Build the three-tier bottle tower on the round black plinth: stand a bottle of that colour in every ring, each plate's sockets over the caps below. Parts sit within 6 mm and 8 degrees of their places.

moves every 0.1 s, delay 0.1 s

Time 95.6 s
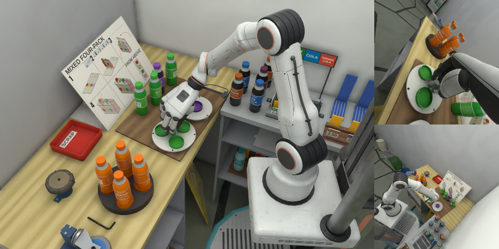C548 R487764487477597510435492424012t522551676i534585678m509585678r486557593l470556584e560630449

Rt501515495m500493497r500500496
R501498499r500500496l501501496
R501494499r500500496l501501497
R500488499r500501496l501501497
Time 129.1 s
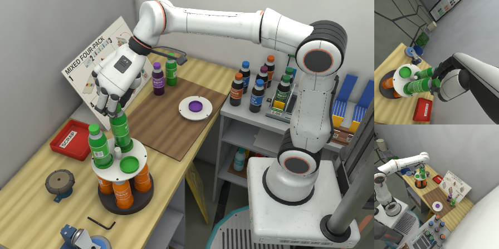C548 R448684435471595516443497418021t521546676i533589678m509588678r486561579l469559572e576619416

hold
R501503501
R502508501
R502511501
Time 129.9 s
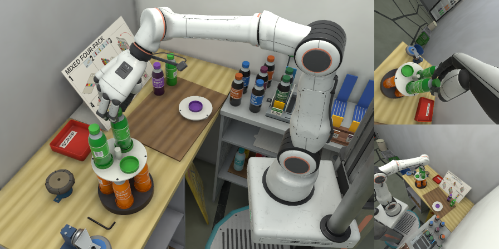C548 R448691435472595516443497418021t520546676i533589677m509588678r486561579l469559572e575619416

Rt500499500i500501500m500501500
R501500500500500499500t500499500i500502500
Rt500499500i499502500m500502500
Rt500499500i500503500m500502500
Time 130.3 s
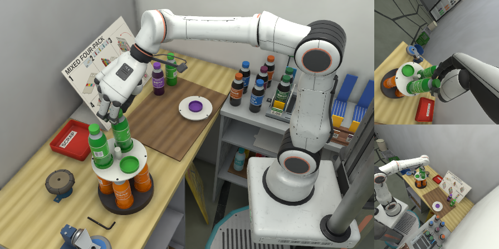C548 R448691436472595516443497418026t520543676i534591677m509590678r486561579l469559572e575619417

Rt500495500i500506500m500507500r500499502l500499502
Rt501493500r500500505
Ri500503500r500498505l501497507
Rr500497509l501498505
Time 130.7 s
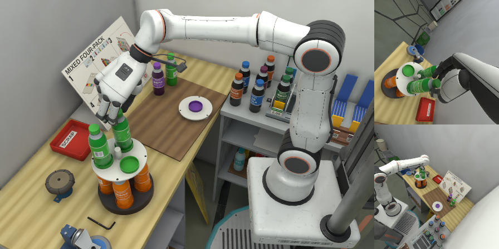C548 R448691435472595516443497418037t521538676i534596677m509596678r486561583l469558574e575619417

Rl502497505
Rt500500501r499501505l501499506
Rr500500503
Rr500500503
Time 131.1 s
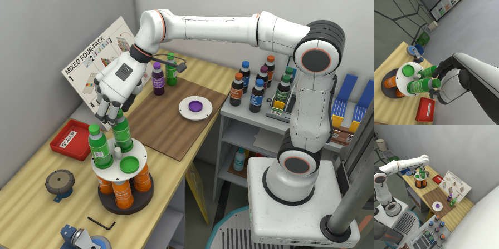C548 R448691435472595516443497418039t521536677i534596678m509597678r486559591l470555582e575619417

hold
R501498500t500497500i500503501m500503500r500499502l500500501
R501493500t500495500i500506501m500506500r500499501
R501486500i500505500m500505500
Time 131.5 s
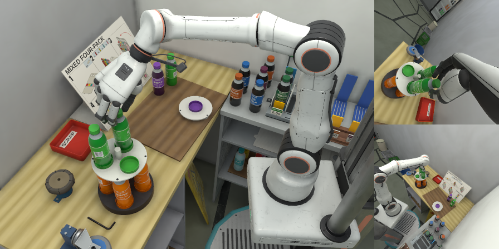C548 R448690435472595516443497418045t521534677i534599678m509600678r486557594l470555585e575619416

R501475500
R501466502
R504463512500502500500
R507467525500504500500
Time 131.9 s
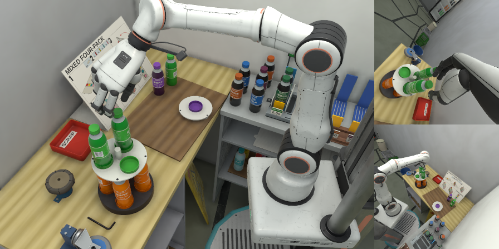C548 R448678437472595516443497418050t521531677i534602678m509602678r486557594l470555585e576619416

R510485538500507500500
R512504546500509500500
R512516549501510500500
R513518550501511500500
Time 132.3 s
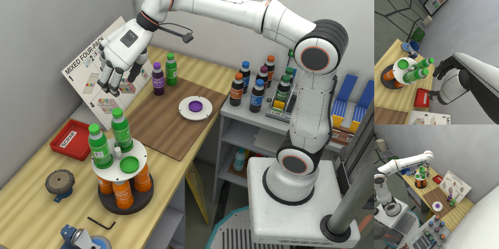C548 R453676456474595519433497426050t521531677i534602678m509602678r486557594l470555585e576619418

R513517548501511500500
R513517548501511500500
R513517548502512500500
R513517548502512500500
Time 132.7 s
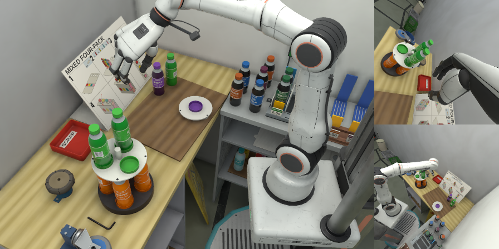C548 R458684477477594524422497438050t521531677i534602678m509602678r486557594l470555585e575620421

R513516547501511500500
R513517549501511500500
R513517550502511500500
R512517548502511500500
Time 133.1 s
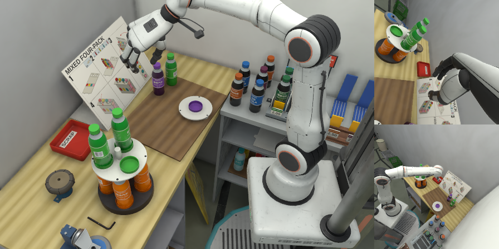C548 R464691499481594527413497452050t521531677i534602678m509602678r486557594l470555585e572621426

R512516547502511500500
R513517548502511500500
R513516548502512500500
R512517548502512500500
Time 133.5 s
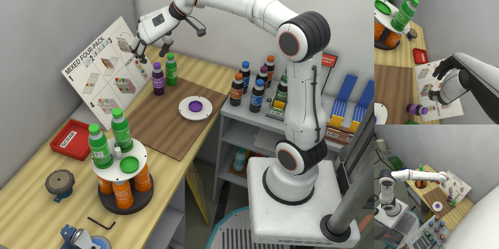C548 R469698520486594531406497467050t521531677i534602678m509602678r486557594l470555585e568623434

R512516549502511500500
R512517548502511500500
R512516549502511501500
R512516547502511501500
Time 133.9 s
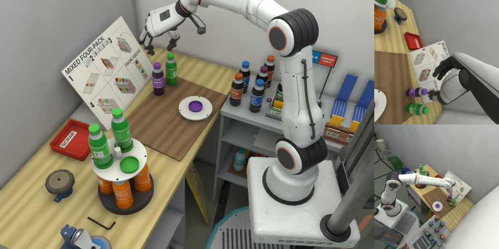C548 R474706542491594533402497483050t521531677i534602678m509602678r486557594l470555585e565627444

R512516548502511500500
R511517547502511500500
R510519542502509500500
R509523535502507501500
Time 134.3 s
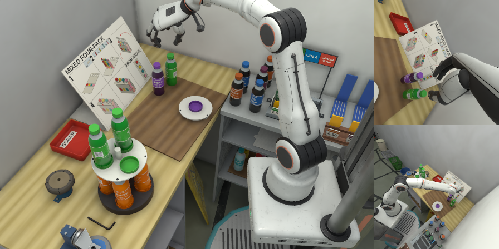C548 R480714562497594534400497498050t521531677i534602678m509602678r486557594l470555585e562633455

R506524524502505501500
R503523512
R501518503
R501514500
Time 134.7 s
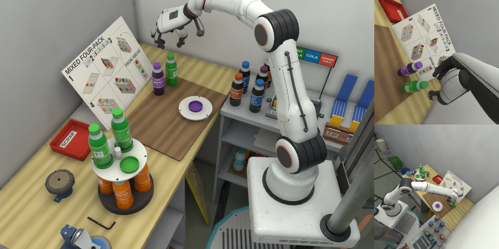C548 R481724569498594535400497503050t521531677i534602678m509602678r486557594l470555585e561637461

R501508499
R500505499
hold
hold
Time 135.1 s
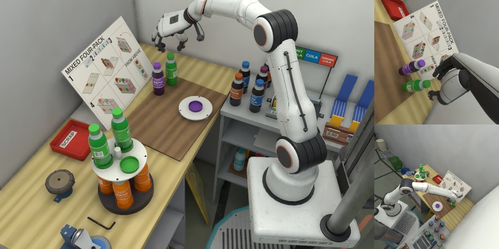C548 R481727569498593536400497502050t521531677i534602678m509602678r486557594l470555585e560638462

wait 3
R501499498
R501499497
hold
R500499499
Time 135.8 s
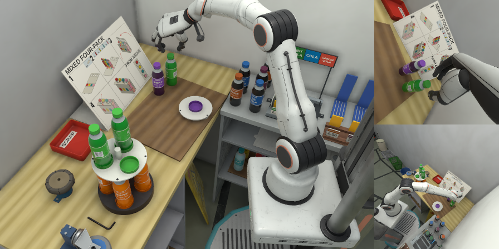C548 R481727569498593536400496502050t521531677i534602678m509602678r486557594l470555585e560637461

hold
hold
R501503498t501503500i500501500
R501508498t501508499i500498500m500497499r500500499l501500499
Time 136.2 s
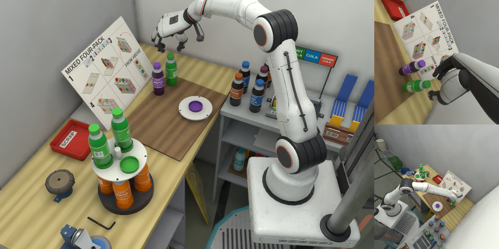C548 R481727569498593536400497502050t521531677i534602678m509602678r486557594l470555585e560637461

R501514498t500503500i500499500m500498500r499500500l501500500
R500518499t500503499
R500518499t500508498i500496499m500496499r500501497l500501498
R500514499t500499500i500501500m500499500r501500500l500501500
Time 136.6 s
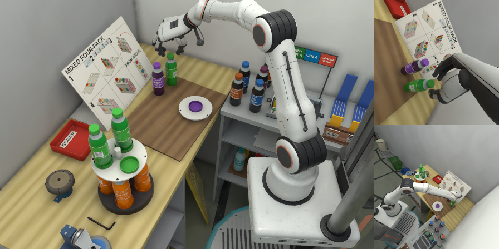C548 R481734569498593536400497502043t521537676i534601678m509600678r485557594l470555584e559639463

R501510498t500503500i500498500m500498500r500500499l500500499
R501508498t500494501m500501501r500500502l500500502
R501503499
Rr500500501
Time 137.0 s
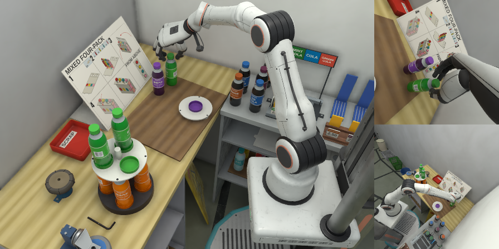C548 R481738569498593536400497502040t521537676i534599678m509598678r486557593l470556584e559640464

hold
Rt500505500i500496500m500494500
Rt500511500i500491500m500489500
Rt500511501i500490501m500488500
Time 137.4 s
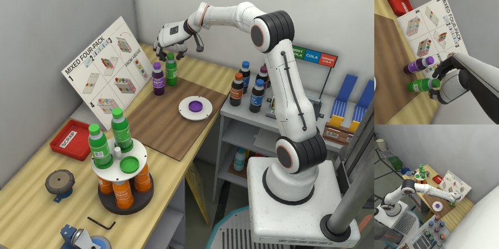C548 R481738569498593536400497502033t521540676i534594678m509593678r486557594l469556585e559640464

Rt500510500i500489500m500488499
Rt500499500i500499500m500499499
Rt501509496i499498498m500496497r500500498l501500498
Rt502521492i498495497m500492495r500500496l501500496
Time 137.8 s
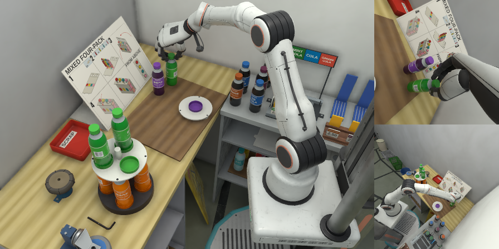C548 R481738569498593536400497502025t521543677i534589678m509589678r486557594l470556585e559640464

Rt503527491i498490497m499488495r500500496
R501496499t502524492i498489497r500500496l501501496
R501490499i499488496m499487495r500500496l501501496
R500483499t501520494i499489497m500488496r500500496
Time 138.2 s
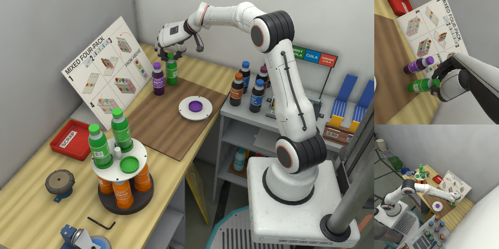C548 R481737569498593536400497502021t522546676i533590678m508588678r486557588l470557579e559639464

R500476499t501522493i499488496m500488495r500501496l500501497
R501476499t501524492i498488496m500488495r500501496l500501497
R501481499r500501496l500501497
R501489499r500501496l500501497
